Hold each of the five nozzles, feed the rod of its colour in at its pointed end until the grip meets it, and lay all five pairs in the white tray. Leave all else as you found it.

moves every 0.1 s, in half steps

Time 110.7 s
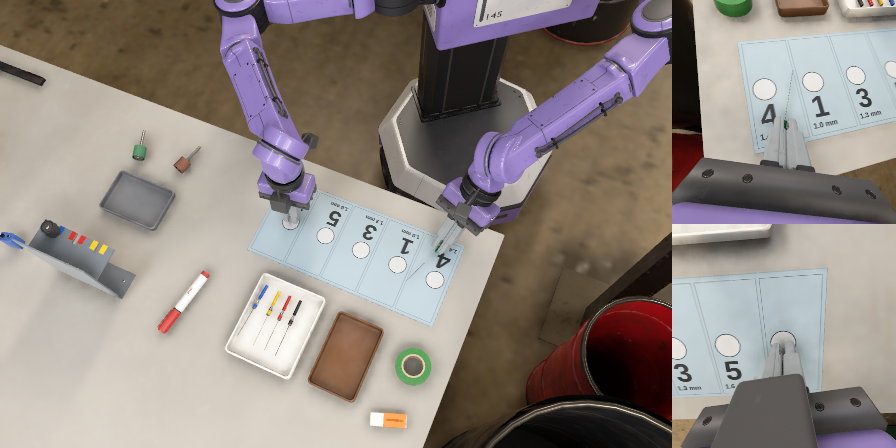C568 R456792366496599487405500530006e436745454 L526790348457580457429500571005e617729419

R541446482495504487500 L506456509514490510500
R576440463494506477500 L514444520522484518500
R610446448490506469500 L522444530527478523500
R633460438489506465500 L528452539530476529500e565472502
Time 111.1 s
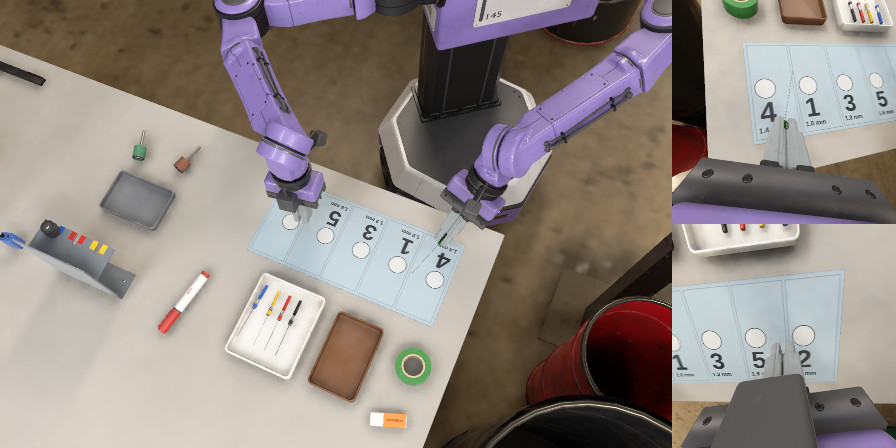C568 R465784362504599484406509532006e437744449 L528783350454580462425489565005e621726419

R644468432487508464500 L533458543531474533500
R648472431487508462500 L535462546529474535500
R649474429485508462500 L536462548528474538500
R649474429485508462500 L535462546524474540500
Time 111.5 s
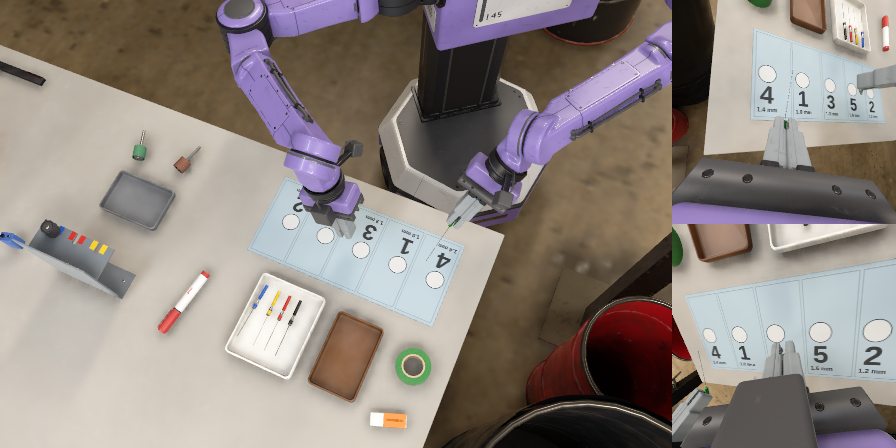C568 R487780352522595478410528534006e440741439 L533777357446577466421467552005e633722419

R649472429485508462500 L533462543522474541500
R647472429483508463500 L523468526518476539500
R645472430483508463500 L512474508513480534500
R632476436483506465500 L504484497509486525500
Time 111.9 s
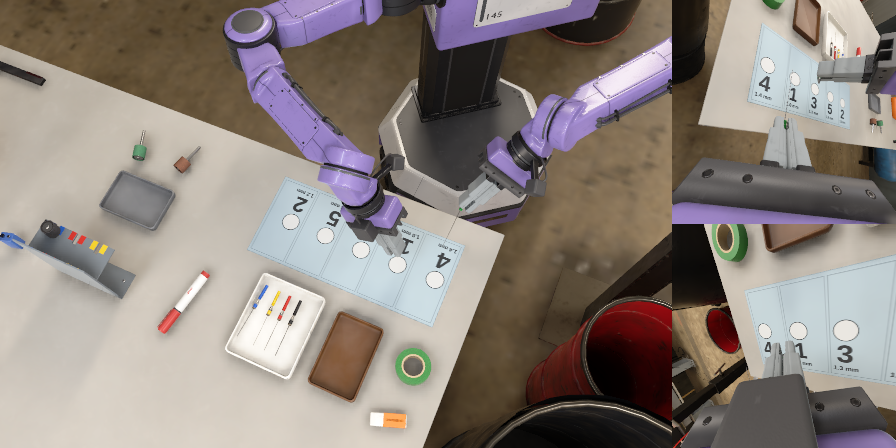C568 R509775341538588470419547535006e444738429 L537772361435568466424446537005e645722421

R613478444484506470500e531496449
R578484461488504480500e522502465
hold
hold
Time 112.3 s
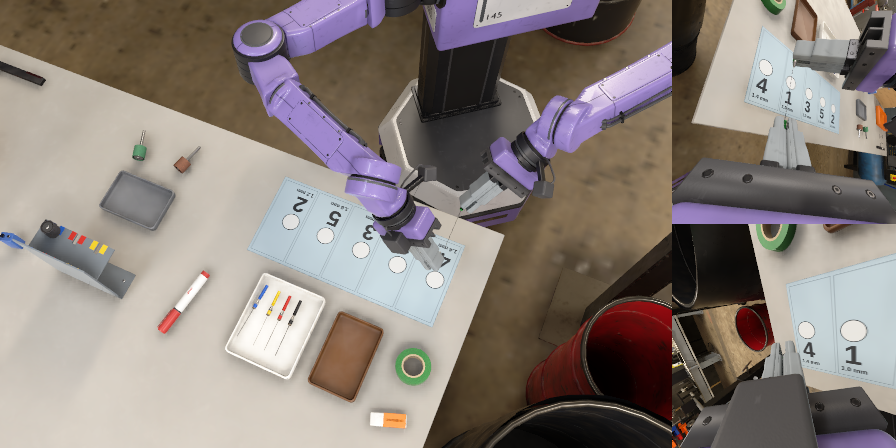C568 R523773334547580463426559534006e449737422 L537771361432565465427441533005e646724421

hold
R502500500500500498500
hold
hold
R500500500 L500502498
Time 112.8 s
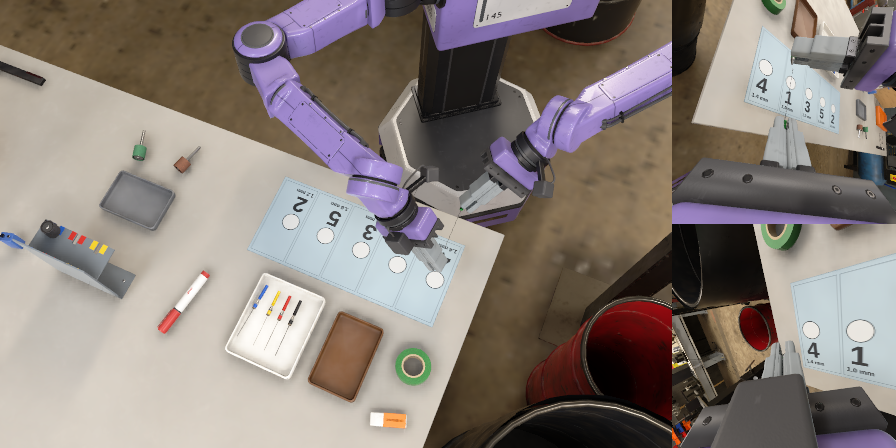C568 R524773333548579463427560533006e449738422 L537771361432565465427441533005e646724421

L499502494
hold
L501502496
hold
hold
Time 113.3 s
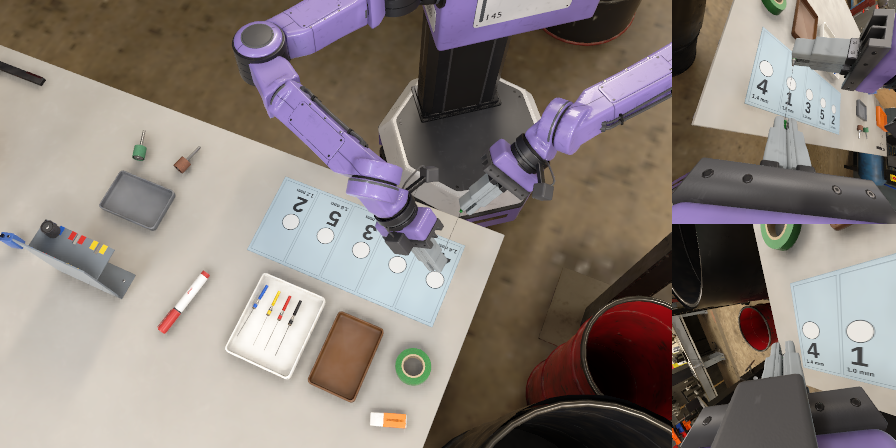C568 R524773333548579463427560533006e449738422 L537772360432565465427441533005e646724421

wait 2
L500500498
L497500496
hold
L497500494
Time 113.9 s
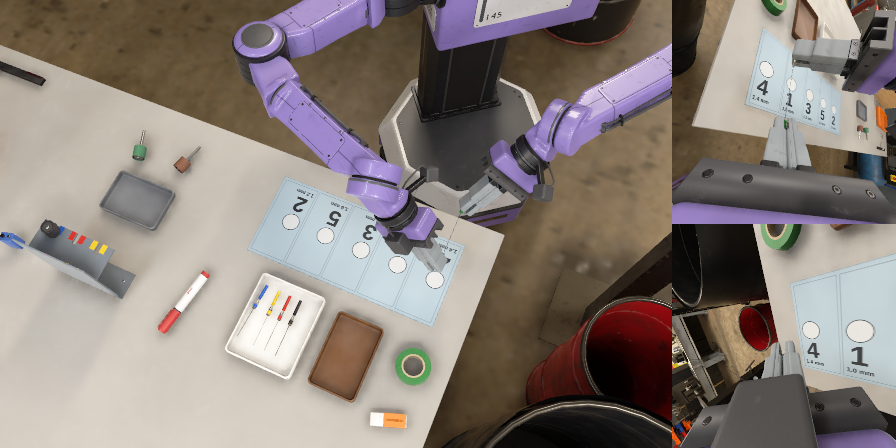C568 R524773333548579463427560533006e449738422 L536772359432565465427441533005e646725421

L497500494
L497500494
hold
hold
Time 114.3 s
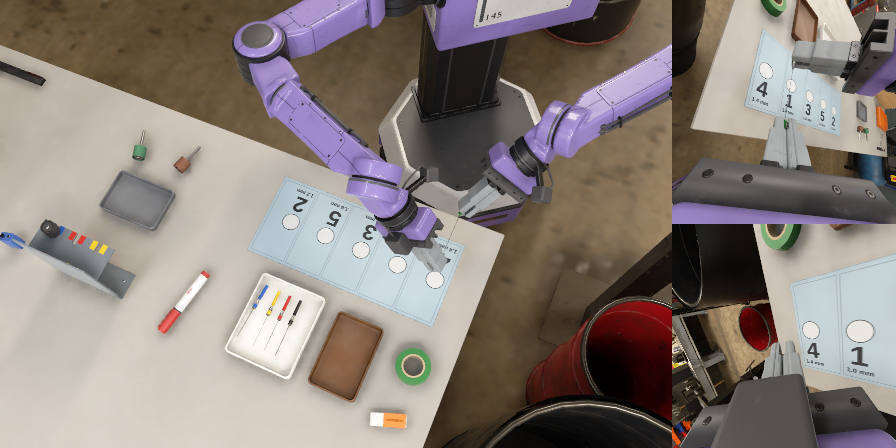C568 R524773333548579463427560533006e449738422 L536772359432565465427441533005e645725420

hold
hold
R500500500500500500509 L499498496500500500509
L499498494
L496498491
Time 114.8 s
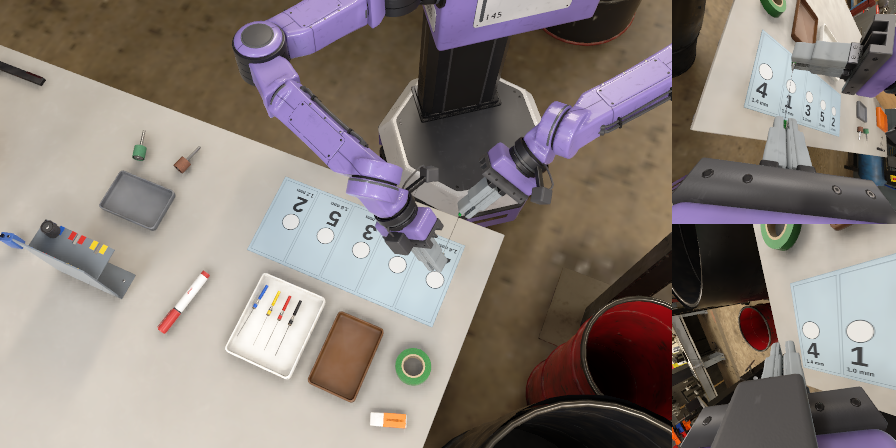C568 R524773333548579463427560533006e449738422 L536772358432565465426441533005e645725420

L496500489
L494500489
L493500487
L493500487
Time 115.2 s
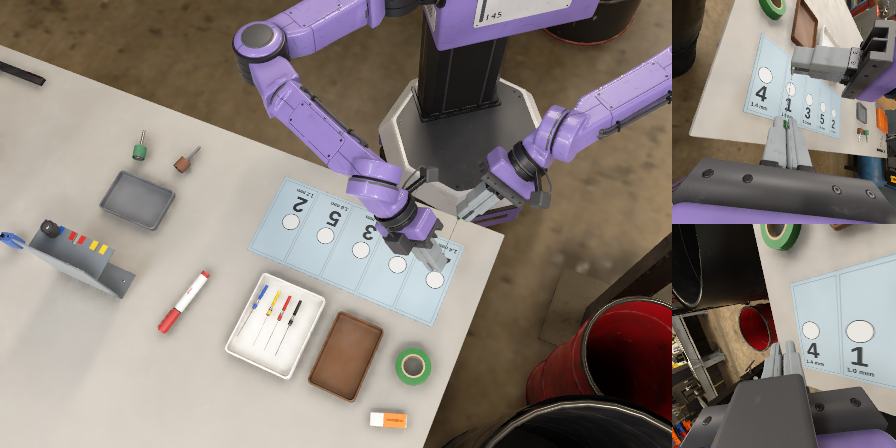C568 R524773333548579463427560533006e449738422 L535772356432565465426441533005e643726420

L493500485
L493500485
L493500485
L493500485
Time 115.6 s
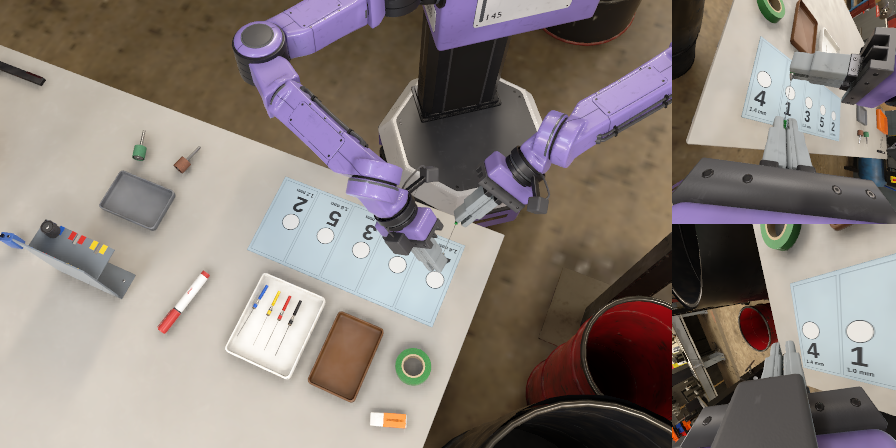C568 R524773333548579463427560533006e449738422 L534772354432565465426441533005e641727419

L493500485
L493500485
L495500485
L493500485
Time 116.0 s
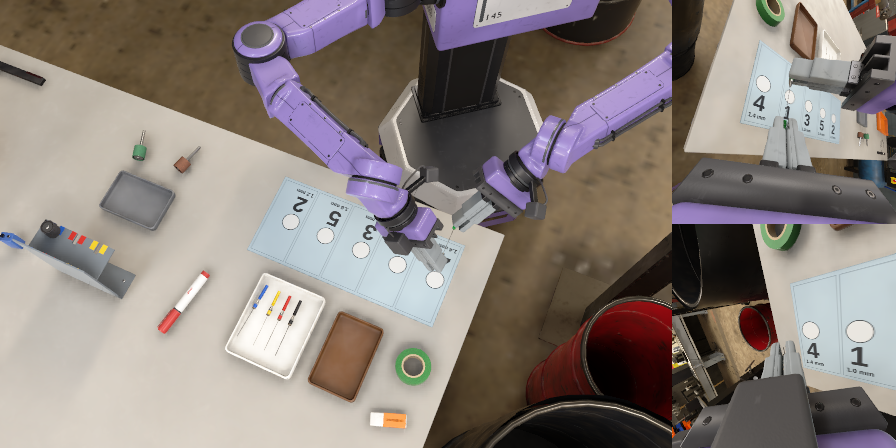C568 R524773333548579463427560533006e449738422 L533772352432565465426441533005e639728418

L493498485
L493498485
L493498485
L493500485
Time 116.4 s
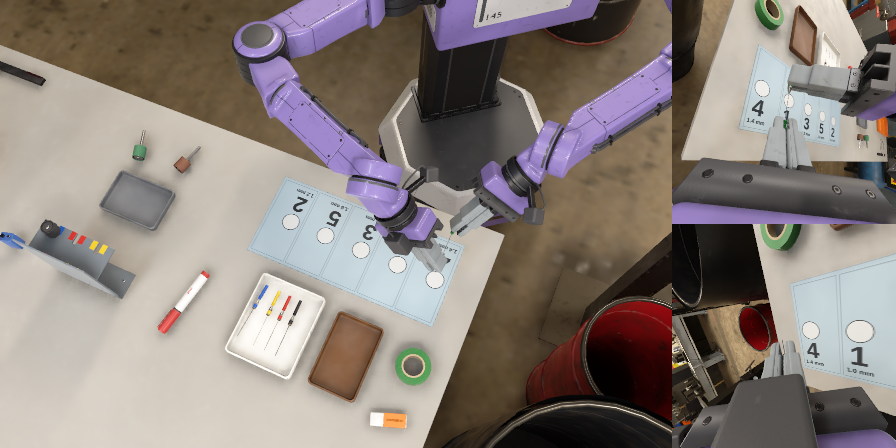C568 R524773333548579463427560533006e449738422 L532772349432565465426441533005e637729418

L493500485
L493500487
L495500485
L493500487498500500509
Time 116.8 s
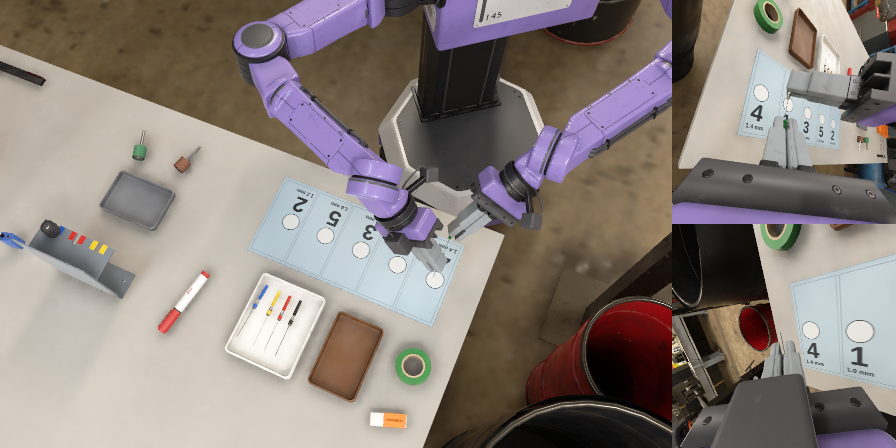C568 R524773333548579463427560533006e449738422 L531772347432565465426441533006e635731418

L493500485
L493500485
L493498485500498500500
L493498485
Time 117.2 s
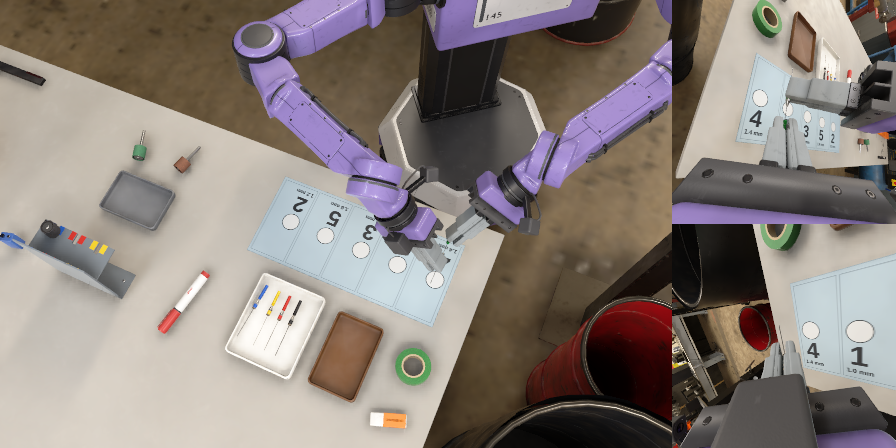C568 R524773333548579463427560533006e449738422 L530772345432564465427441534006e633732417

L493500485
L493500485500500500500
L493500485
L493500483
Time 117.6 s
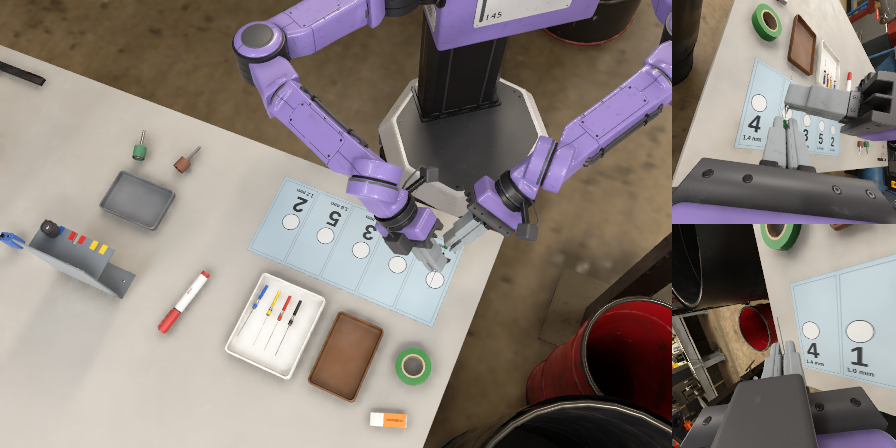C568 R524773333548579463427560533006e449738422 L529772343432565465426441533006e630733417

L493500483
L493500487
hold
hold
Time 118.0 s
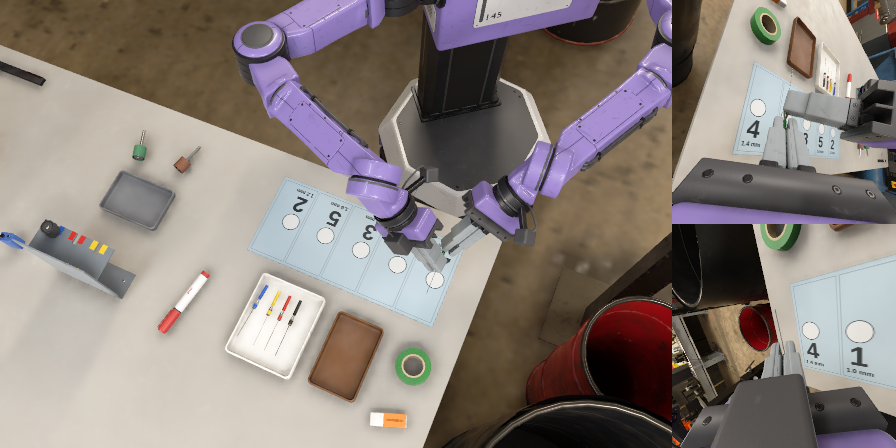C568 R524773333548579463427560533006e449738422 L528772341432565465426441533006e627734417

hold
hold
R500500502500500500490 L500500498500500500516
hold
hold
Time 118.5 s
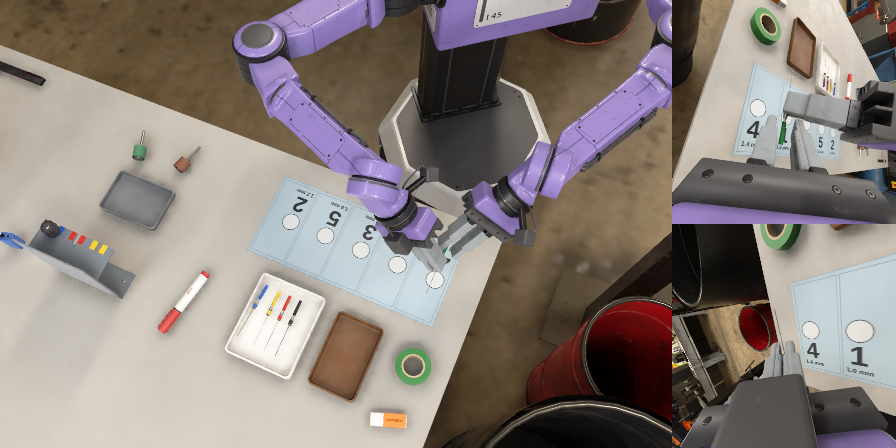C568 R524773333548579463427560533006e449738422 L528772341432565465426441533022e627734417

hold
L512488512
L535470532
R482502493503500506500 L553456563500500500519
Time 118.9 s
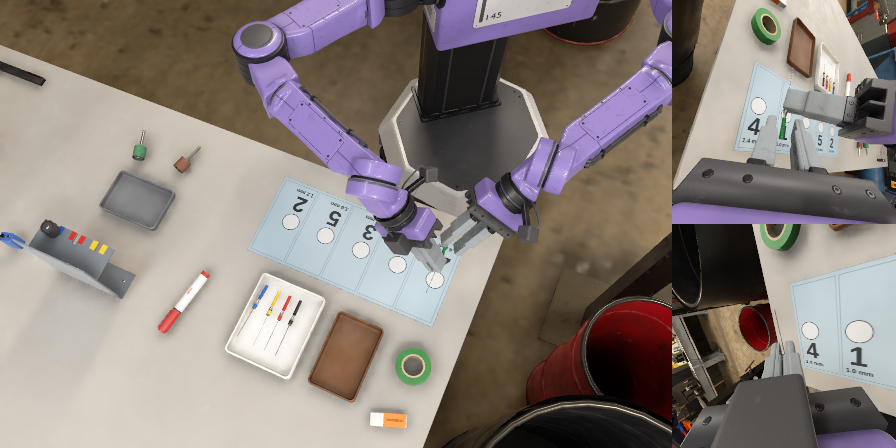C568 R523773333548579463427560533006e448738422 L530770343432565464426441533024e629733417

R447510480507500515500 L563452594
R408516465513500526500 L560458613e610426534
R377524454517500533500 L552466614
R360528447518500539500 L538476593
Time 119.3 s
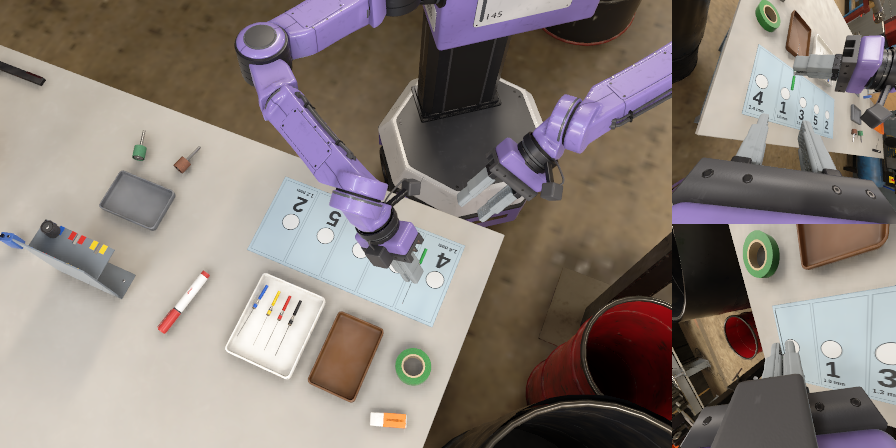C568 R511775328539586468421549536006e450737420 L539763358432564464426441534041e645723421

R353528445518500541500e531494461 L524486561
R349528443518500541500
R349528443518500541500
R347528444518500543500
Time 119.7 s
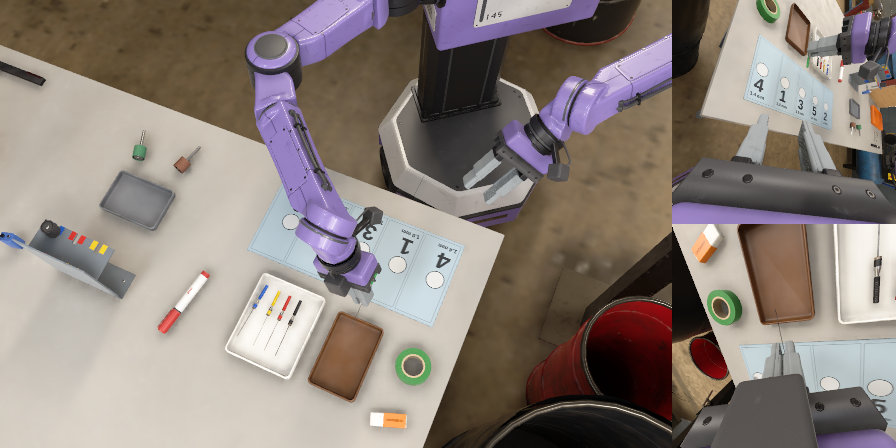C568 R488780320520595477413528540006e455735414 L541762363432565464426441533041e651719424

R347526446518500543500
R356522448516500542500
R371520451513500538500
R400516464510500531500
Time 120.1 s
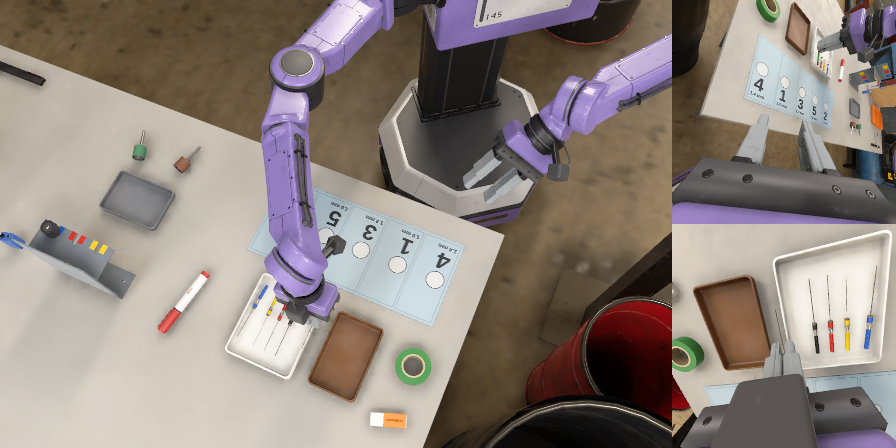C568 R469783313503599485409509541006e465734405 L541762364432565465426441533041e651719424

R437508477
hold
hold
hold
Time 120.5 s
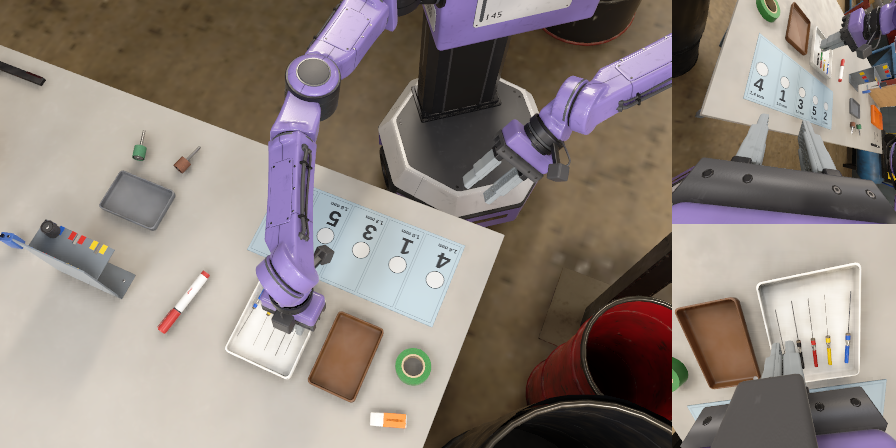C568 R461784310494599487409500541006e472734401 L541762364432565465426441533041e651719424

hold
hold
R500518500
R500536500
R500544500
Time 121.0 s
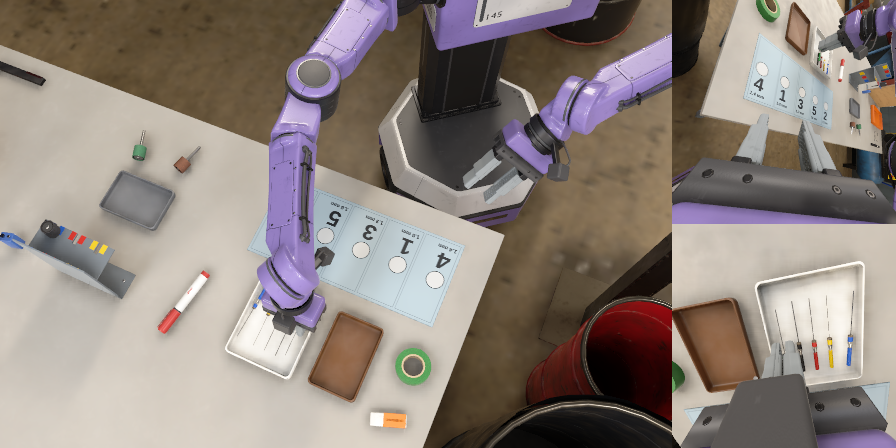C568 R461787310494599487409500541006e472735401 L541762364432565465426441534041e651719424

R500538500
R500524500
R500514502500500500510
R500506500500500500505
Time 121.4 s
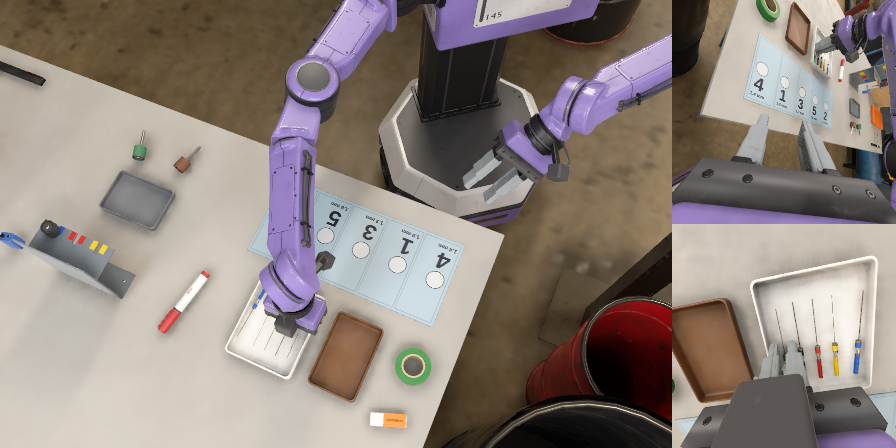C568 R461791310494599487409500541016e471737401 L541762363432565465426441533041e651719424

hold
hold
R500494500
R500470502e500496498
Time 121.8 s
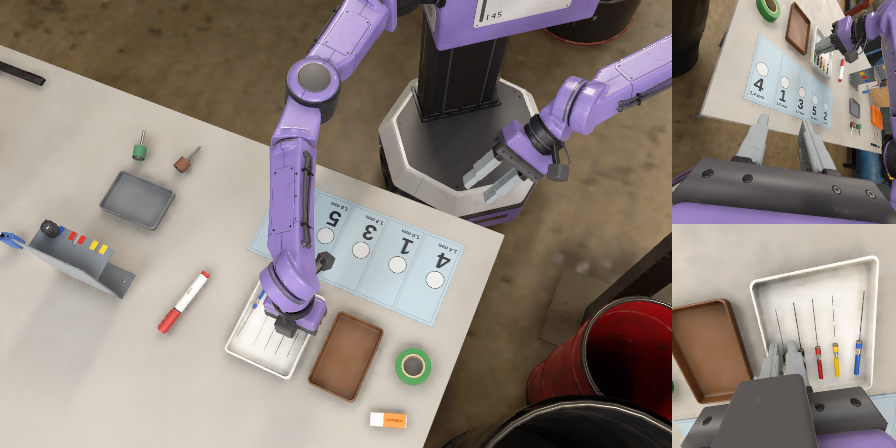C568 R461791310494599487409500541011e471737401 L541762363432565465426441533041e651719424

R503442504
R507414513
R511398524
R517392537
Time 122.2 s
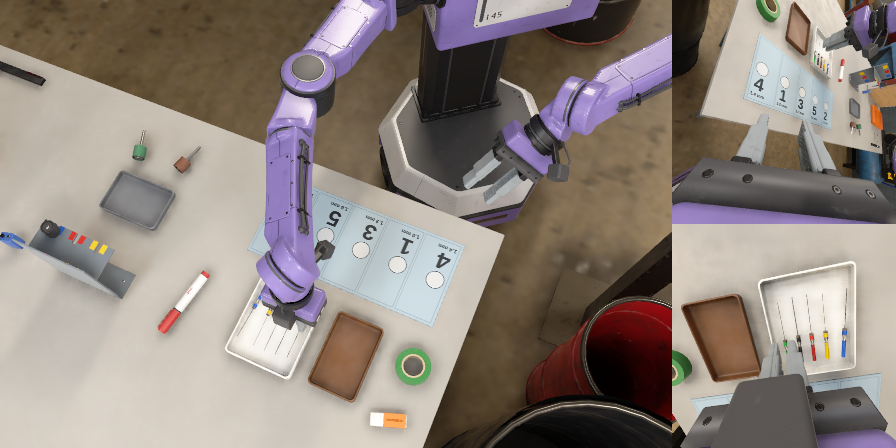C568 R462779312494599487409500541011e470733402 L541762363432565465426441533041e651719424

R519392545500500500540
R521404545500500500540
R518420541502500500538e474476525
R512448530
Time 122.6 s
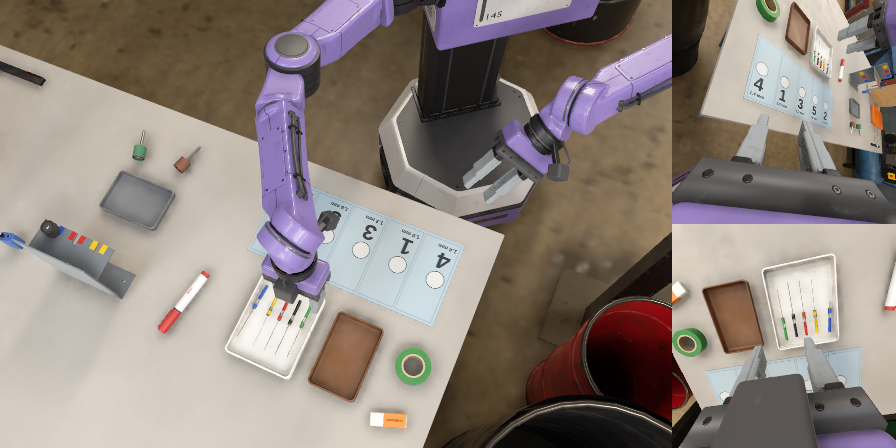C568 R465765318494599487409500541060e464727407 L541762364432565465426441534041e651719424

R507472517
hold
hold
hold
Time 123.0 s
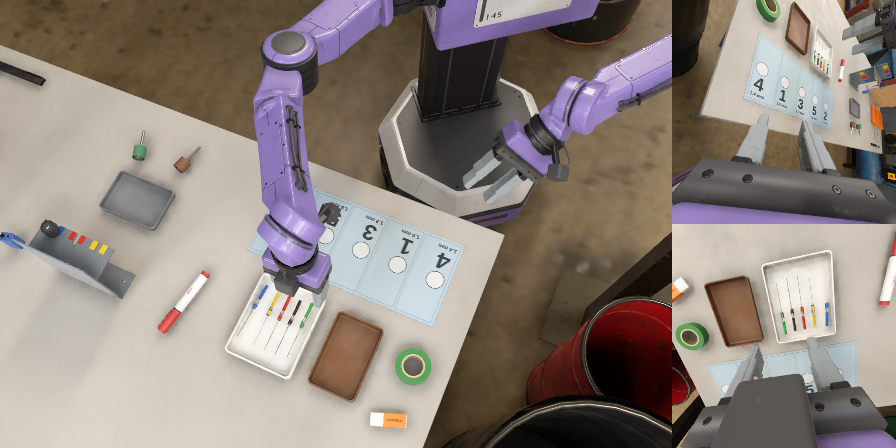C568 R466762320494599487409500541060e463727408 L541762363432565465426441533041e651719424

hold
hold
hold
hold
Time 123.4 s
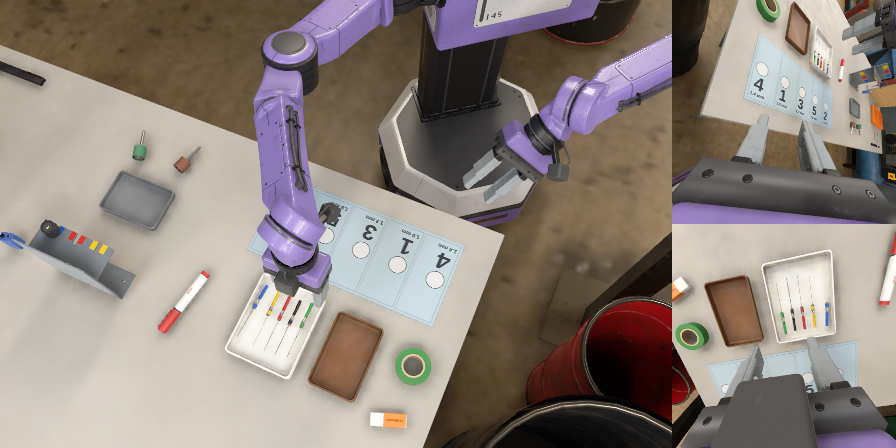C568 R466762320494599488409500541060e463727408 L541762363432565465426441533041e651719424

hold
hold
hold
hold
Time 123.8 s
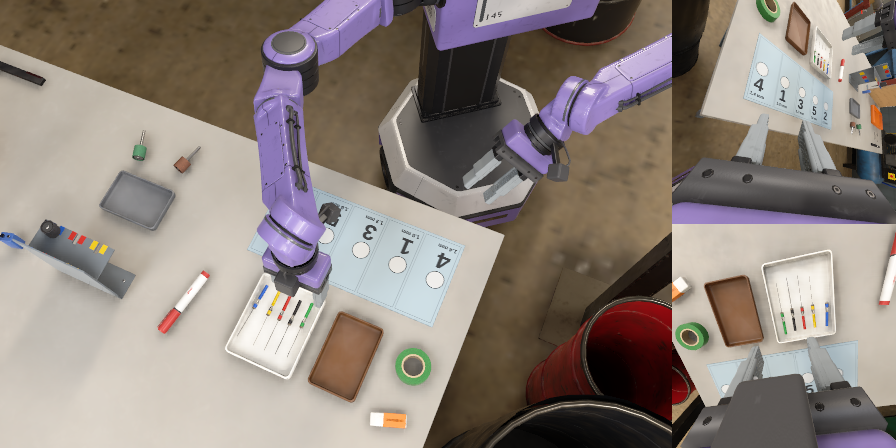C568 R466762320494599488409500541060e463727408 L541762363432565465426441533041e651719424

done
